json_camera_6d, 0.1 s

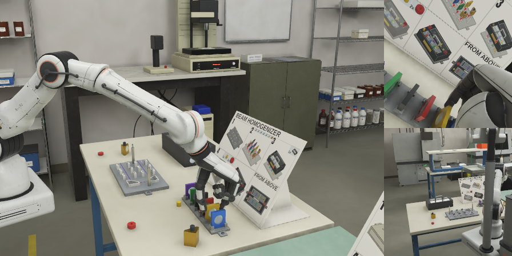R 66 243 1161, -12 97 23, 92 2 40, 22, tips 22 36 176, 22 98 178, 9 61 101, -14 57 90, -30 56 81. Camera 625, 0 -96 -29
{"arm": {"position": [0.066, 0.243, 1.161], "rotation": [-0.382, -0.259, 0.887, 0.916, 0.021, 0.401], "gripper": 0.022, "thumb": [0.022, 0.036, 0.176], "index": [0.022, 0.098, 0.178], "middle": [0.009, 0.061, 0.101], "ring": [-0.014, 0.057, 0.090], "little": [-0.030, 0.056, 0.081]}}

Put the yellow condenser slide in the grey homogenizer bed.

{"arm": {"position": [0.066, 0.221, 1.156], "rotation": [-0.382, -0.259, 0.887, 0.916, 0.021, 0.401], "gripper": 0.007, "thumb": [0.024, 0.060, 0.170], "index": [0.025, 0.074, 0.171], "middle": [0.009, 0.061, 0.096], "ring": [-0.014, 0.057, 0.086], "little": [-0.029, 0.057, 0.078]}}
